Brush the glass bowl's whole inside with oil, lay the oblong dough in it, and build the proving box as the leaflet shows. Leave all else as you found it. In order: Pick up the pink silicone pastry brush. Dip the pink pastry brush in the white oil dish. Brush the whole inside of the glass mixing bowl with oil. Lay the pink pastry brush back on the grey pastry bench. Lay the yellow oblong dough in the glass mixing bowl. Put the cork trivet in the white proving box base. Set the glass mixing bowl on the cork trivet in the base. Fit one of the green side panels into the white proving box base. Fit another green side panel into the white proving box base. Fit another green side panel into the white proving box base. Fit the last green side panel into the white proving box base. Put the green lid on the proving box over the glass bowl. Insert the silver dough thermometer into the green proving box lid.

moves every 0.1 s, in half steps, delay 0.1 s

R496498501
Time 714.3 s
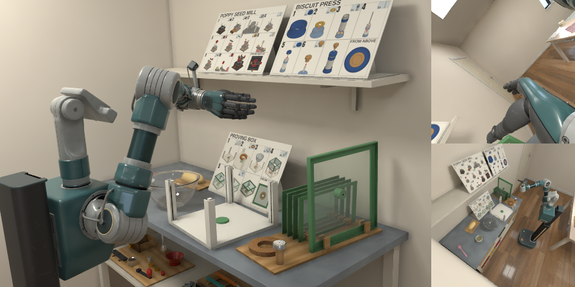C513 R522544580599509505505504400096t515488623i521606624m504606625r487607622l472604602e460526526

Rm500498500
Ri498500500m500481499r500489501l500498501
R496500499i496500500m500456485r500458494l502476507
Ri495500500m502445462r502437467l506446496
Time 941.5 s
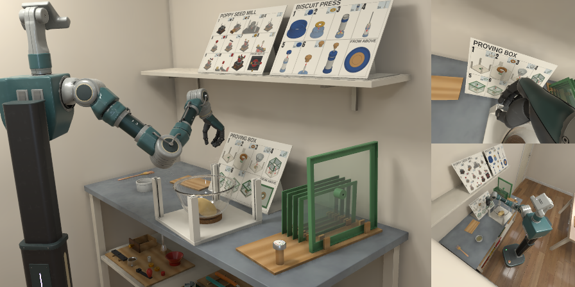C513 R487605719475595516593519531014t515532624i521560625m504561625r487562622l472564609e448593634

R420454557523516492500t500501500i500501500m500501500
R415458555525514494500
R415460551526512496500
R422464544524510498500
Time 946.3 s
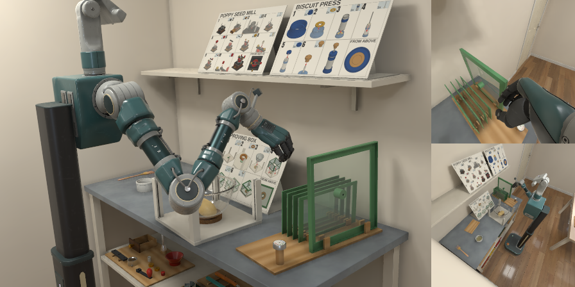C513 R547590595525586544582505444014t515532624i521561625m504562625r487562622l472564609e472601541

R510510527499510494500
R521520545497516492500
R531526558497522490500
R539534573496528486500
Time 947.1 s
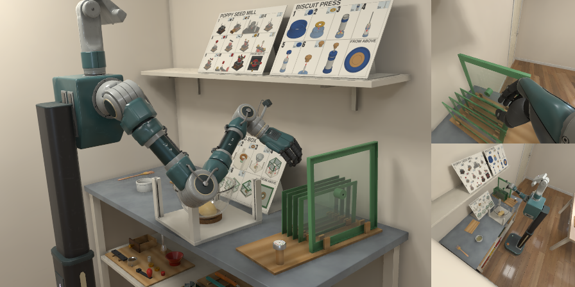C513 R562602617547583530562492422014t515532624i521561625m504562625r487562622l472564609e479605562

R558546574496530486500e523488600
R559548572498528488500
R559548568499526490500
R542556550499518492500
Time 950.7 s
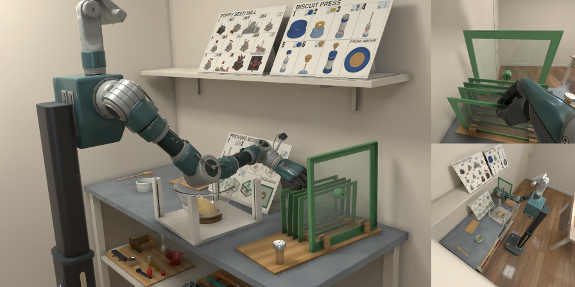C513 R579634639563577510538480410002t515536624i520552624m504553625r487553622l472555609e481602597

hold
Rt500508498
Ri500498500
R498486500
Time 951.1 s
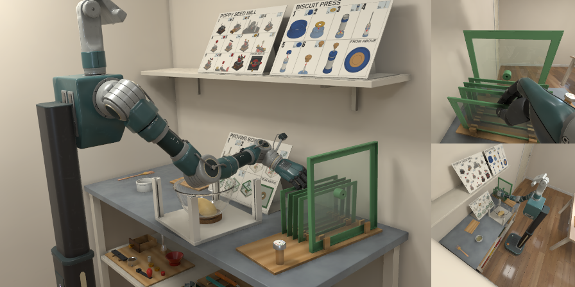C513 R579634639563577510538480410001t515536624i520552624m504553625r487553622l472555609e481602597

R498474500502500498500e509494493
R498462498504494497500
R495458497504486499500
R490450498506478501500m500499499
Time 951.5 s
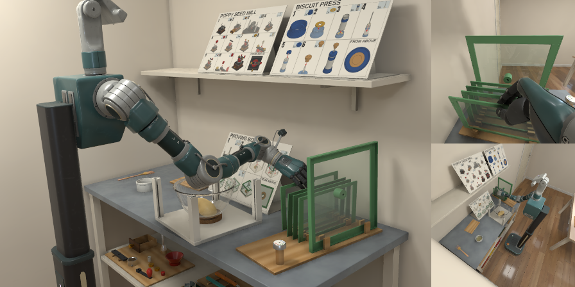C513 R579629639564576513541481411001t515537624i521552625m504553625r487552622l472555609e482602595

R482444501507470503500t501509498i500496499m500498499
R466436503504464501500i500495498
R451434507500462500500i500494498
R441432511498460500500e499502438
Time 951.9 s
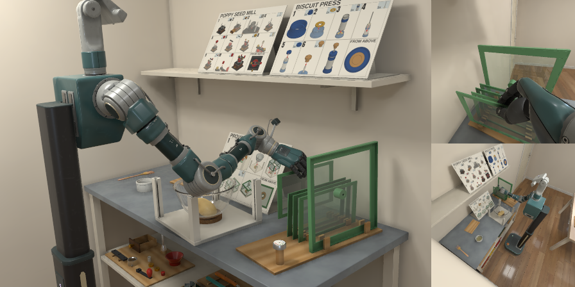C513 R575618640558577529560485421000t515537625i521553625m504552625r488551622l473554609e481605584

R441432511498460500500e505496441
R441434511496460501500e508492446
R441434511496462503500e509488452
R441434513498460502500
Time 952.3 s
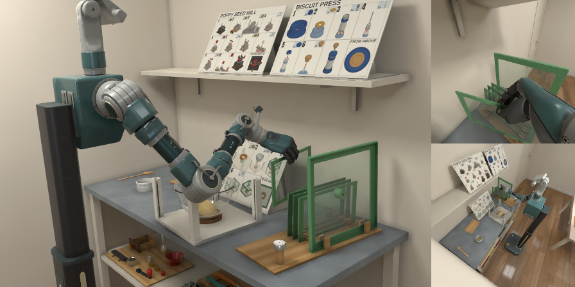C513 R562605643547578542579483442000t516537625i521553625m504552625r488551622l473554609e481605572

R442436515498460500500
R440444521498460500500
R441450527498460500500
R443460535498460500500
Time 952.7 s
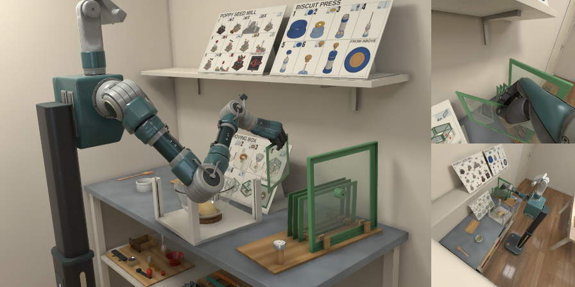C513 R550593647533579552593484466000t516537625i521553625m504552625r488551622l473554609e483602565

R443468541500460500500
R442476545500460502500e513486492
R441480549500460502500
R443486551502460502500
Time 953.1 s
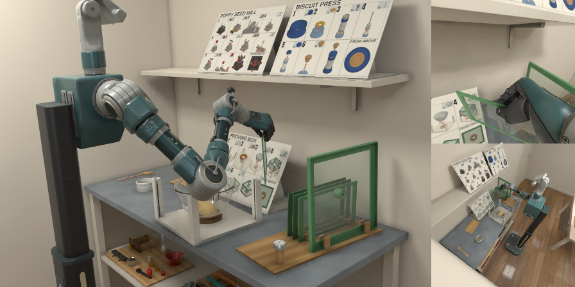C513 R538587656516580558599484494000t516537625i521553625m504552625r488551622l473554609e485599563

R444490555504460501500
R444496557504460501500
R446498559504460499500
R446498559504460499500t500509497m500500501
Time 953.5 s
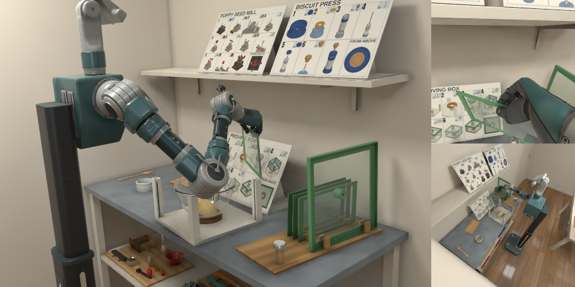C513 R526586668498578562596485522000t516537625i521553625m504552625r488551622l473554609e487599565

R448500558504462501500
R451500554504466501500
R458500545504470501500
R468502531502478500500t500508497m500499499
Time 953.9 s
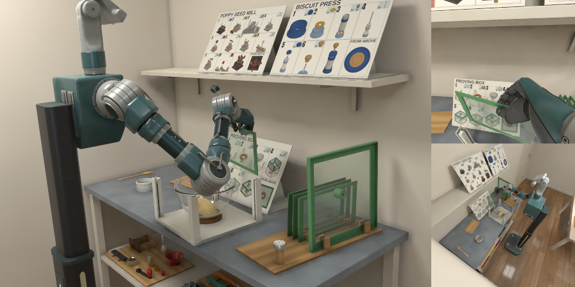C513 R516586680481577561588485546000t515538625i521553625m504553626r488551622l473554609e488598570

R481506519502486500500
R489504510
hold
hold
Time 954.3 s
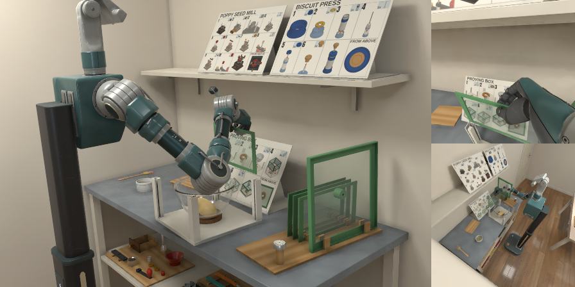C513 R513587683476576560583484553000t515537624i521553625m504553625r488551622l473554609e488598572

hold
R498504498500498500500
R498510498502496500500
R500512498502496500500
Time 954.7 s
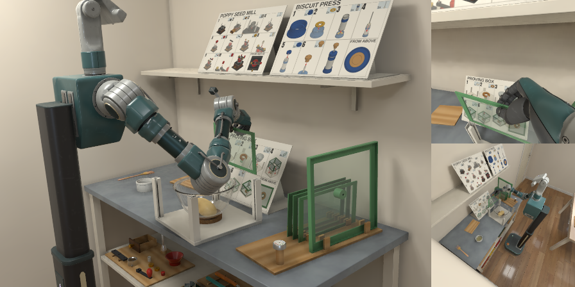C513 R513588683475576560583485554000t515537624i521553625m504553625r488551622l473554609e488598572

R500510498502496500500
R498506500
hold
hold
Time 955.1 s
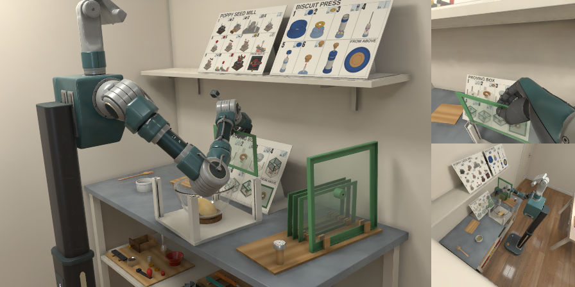C513 R513590683474575561582484555000t515537624i521553625m504553625r488551622l473554609e487599570

hold
R496504499
R495510497e500498488
R497514496
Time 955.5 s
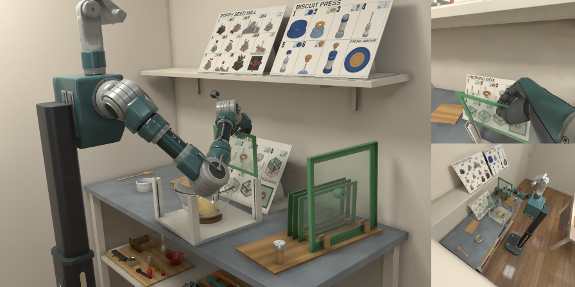C513 R513591683474575560582484555000t515537624i521553625m504553625r488551622l473554609e487599570

R498514498
R498516500
R496516503498500502500
R496516503t499508497i499493497
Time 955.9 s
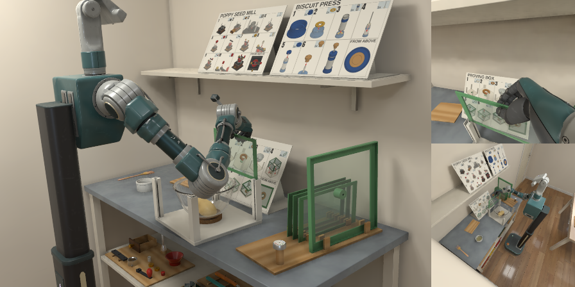C513 R514594682474575560582484555000t515537624i521553625m504553625r488551622l473554609e486599568

R496514503
R496508501
hold
R496498499500500500500
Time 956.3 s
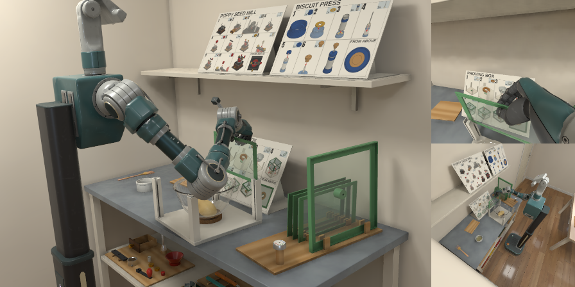C513 R513597683473575560582485556000t515537624i520552625m504552625r488551622l473554609e486600568

hold
R498500500
R498512500
R498526500
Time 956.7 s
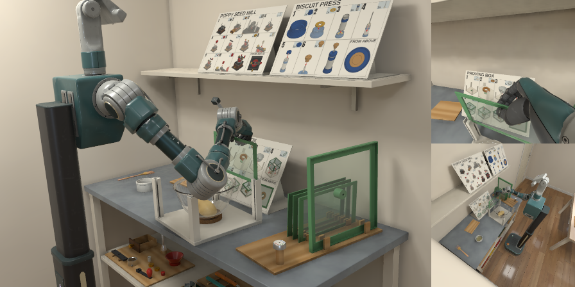C513 R513597683473575560582485556000t515537624i520552625m504552625r488551622l473554609e486600568

R498540500498500502500
R498548500
R498558500
R496564501
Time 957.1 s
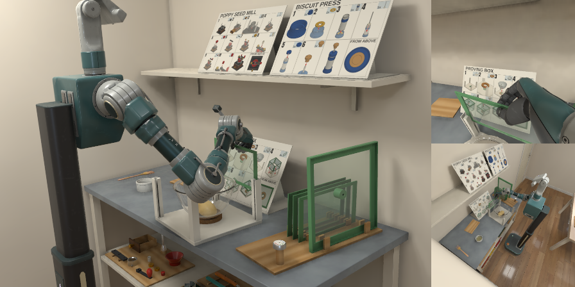C513 R514606683472575559582487556000t515537624i520552625m504552625r488551622l473554609e483602567

R496568501
R498570500
R498568500
R498564498
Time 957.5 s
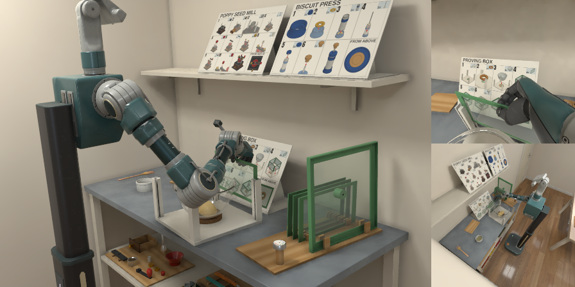C513 R513620683472575559582487556000t515537624i520552625m504552625r488551622l473554609e479606565

R500550498
R499538496
R499526496
R498520498
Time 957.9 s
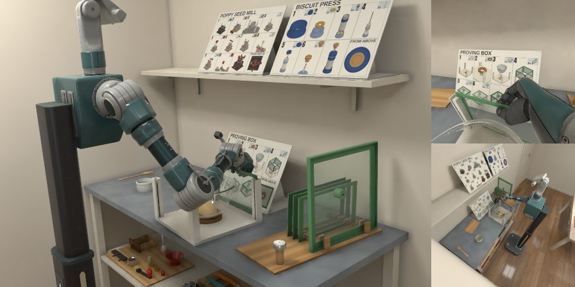C513 R513630683472575559582487556000t515537624i520553625m504552625r488551622l473554609e475608565

hold
R499502496
hold
hold
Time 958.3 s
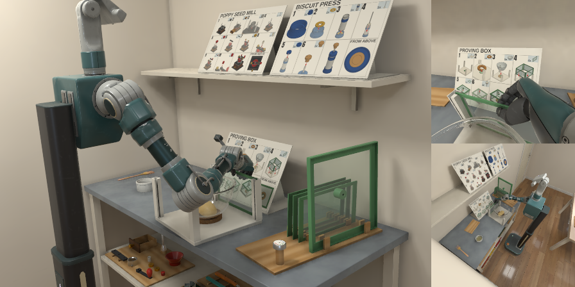C513 R513633683472575559582487556000t515537624i520553625m504552625r488551622l473554609e475608565

Rt500504499i500497499r499500500
Rt500499500i500499500r500499500
Ri500501500m500501500r500501500l500501500
R498498498t500498500i500501500m500502500r500502500l500502500
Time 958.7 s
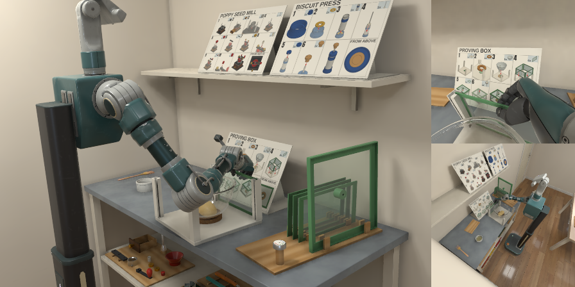C513 R514633683472575559582487556002t515536624i521554626m504553625r487551622l473554609e475608564

Rt500498500i500502500m500503500r500503500l500503500
Rt500497500i500503500m500504500r500503500l500504500
Rt500497500i500506500m500507500r501508500l500507500
Rt500499500r500508500l500507500
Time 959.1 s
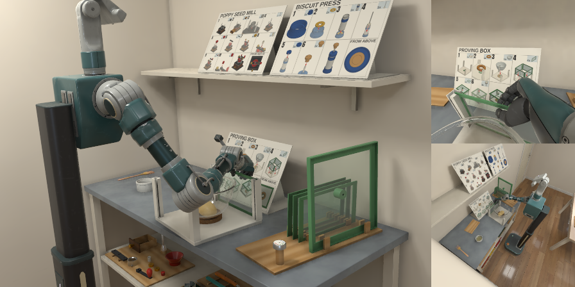C513 R514633682472575559582487556008t515533624i521556625m504556625r487554622l473558609e475608564

hold
Ri500502500
hold
hold
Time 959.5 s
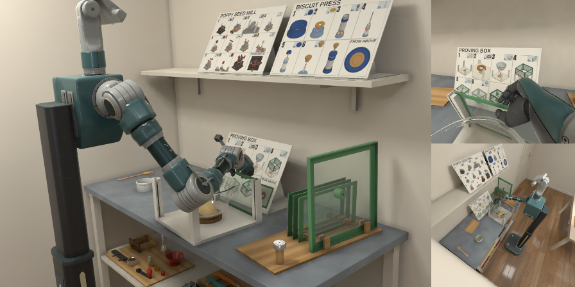C513 R514633683472575559582487556014t515533624i521561625m504561625r487562622l473564609e475608564

hold
R498484500
R498466498500502500500
R505448493500508500500
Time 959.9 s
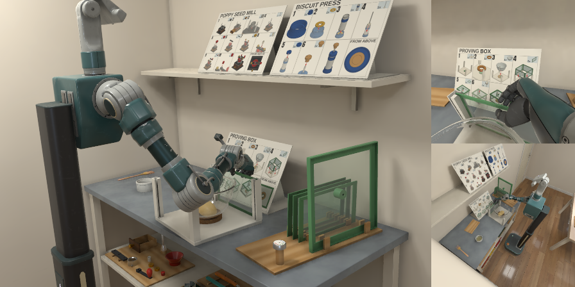C513 R514631683472575559582487556014t515533624i521561625m504561625r487562622l473564609e475608565

R514442486500514500500
R531452475498524500500
R541468465498532502500
R547478461498538502500
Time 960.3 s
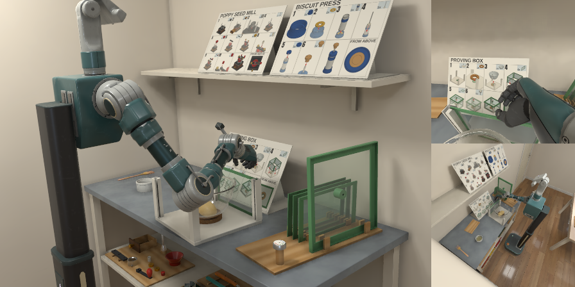C513 R519621679480576562589487545014t515533624i521561625m504561625r487562622l473564609e475608564

R549478460498538502500e486510502
R549480462498538502500e489508508
R549480462498538502500e490510514
R549482462498540502500e489510518
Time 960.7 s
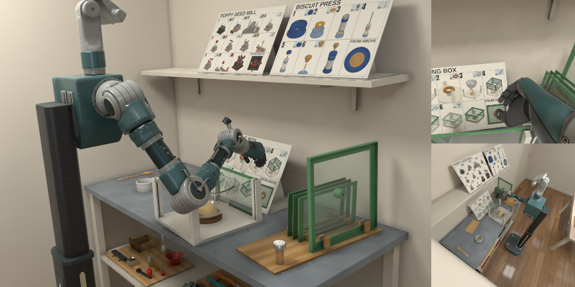C513 R530616671495576565598489519014t515533624i521561625m504561625r487562622l473564609e471610565

R549482462498540500500
R549482462498540500500
R547486465498538500500
R549486464498538500500
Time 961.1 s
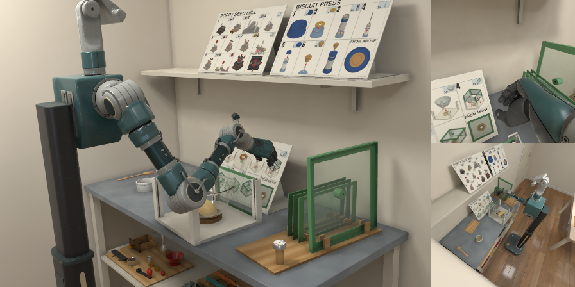C513 R542613662513576563599491491014t515533624i521561625m504561625r487562622l473564609e469612569

R549488464500538500500
R549490464500540500500
R547494465498540500500e509496531
R546496467498538500500
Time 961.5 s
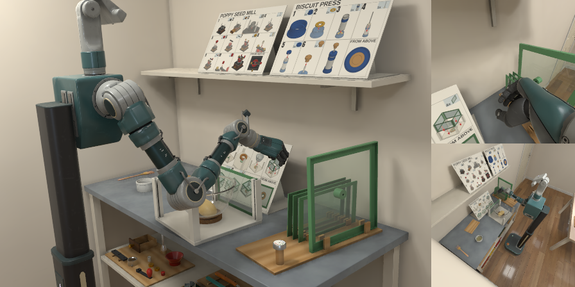C513 R553611654529577557593491464014t515533624i521561625m504561625r487562622l473564609e469613576

R546496467498538498500
R544500467498540498500
R544502467498540498500
R544508469496538499500
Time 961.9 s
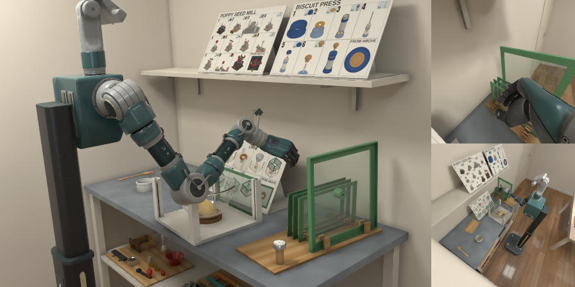C513 R564611647544577546579490440014t515533624i521561625m504561625r487562622l473564609e471612583

R542510469496538499500
R542510469496538499500e523480535
R540510470496540499500e525478535
R540510470496540499500
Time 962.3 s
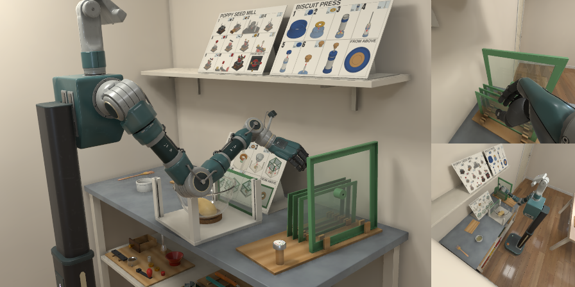C513 R574613640555578530560488421014t515533624i521561625m504561625r487562622l473564609e474609590

R538512472498536498500
R531526477498530498500
R520542485498520498500
R509544493498510498500
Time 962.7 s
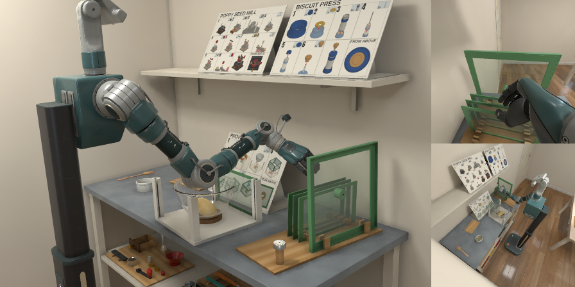C513 R582618634561578514540485409014t515533624i521561625m504561625r487562622l473564609e479604598

R499534496e507496495
R496518499e509496491
R496506499500500500500
hold
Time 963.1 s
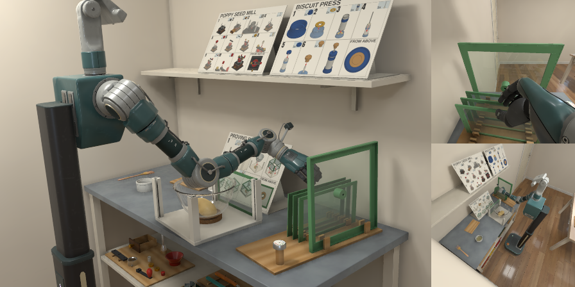C513 R583624632562577512537484408014t515533624i521561625m504561625r487562622l473564609e479604597

hold
hold
hold
R498512500498500498500
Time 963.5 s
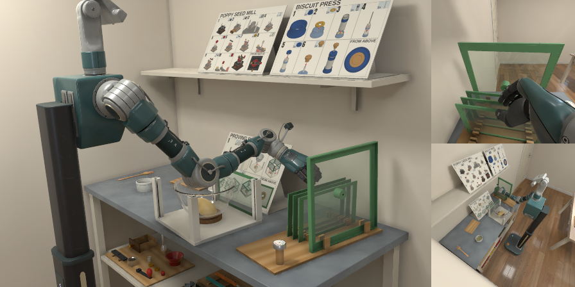C513 R583624633562577512537485408014t515533624i521561625m504561625r487562622l473564609e479604597

R500526498495498497500
R500534498
R498532498
R496530501
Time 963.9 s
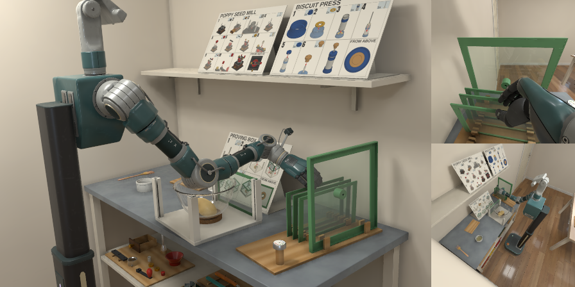C513 R583629632563577511538482409014t515533624i521561625m504561625r487562622l473564609e479604597

R496524501
R496514501
hold
Rm500501501
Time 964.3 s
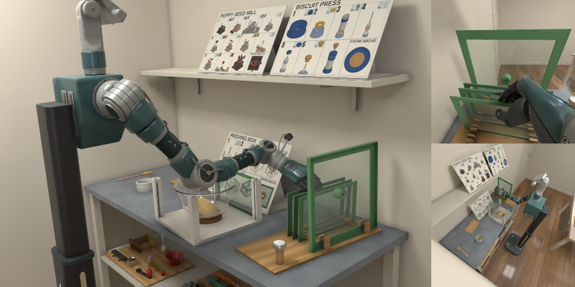C513 R583634633563577511538482409013t515533624i521561625m504561625r487562622l473564609e478605598

hold
hold
R498498498
hold
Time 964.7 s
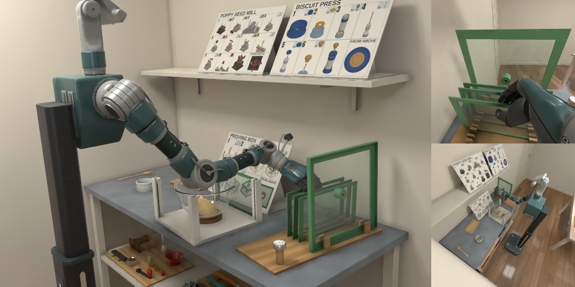C513 R583634633563577511538482409014t515533624i521561625m504561625r487562622l473564609e478605598

Rt500505500i500495500m500495500r500494500l500496500
hold
Ri500494500m500495500r500494500l500496500
Rt500504500i500494500m500494500r500494500l500496500
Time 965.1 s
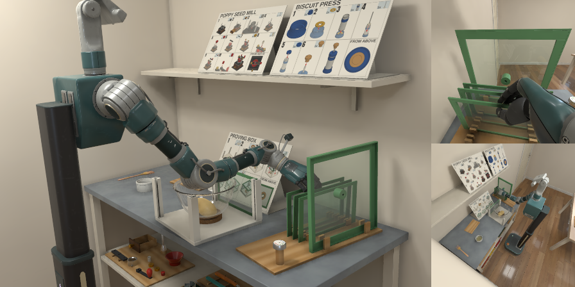C513 R583634632563577511538482409005t515537624i521557626m504556625r487556622l473561609e478605597

R496498501t500504500i500494500m500495500l500496500
Rt500502499i500499499m500500499r500498499l500493500
Rt501508497i500498498m500500498r501497499
Rt501510496l500499500
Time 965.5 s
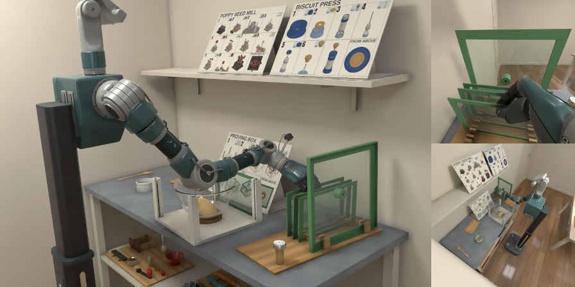C513 R583634632563577511538482409002t515536625i521553625m504554625r487554622l472555609e478605597

Rt501511496i500498499m500498499r500498499l501499500
Rt500510497
Ri500497499r500497499l500498499
hold
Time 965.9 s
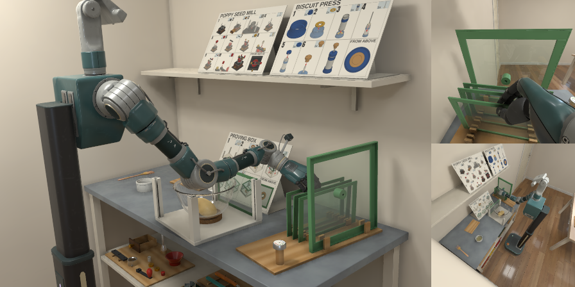C513 R583634632563577511538482409001t515537624i521553625m504554625r487554622l473556610e478605597

hold
R496486501
R498472500500500500500l501499500
R498460498502494500500t501509497
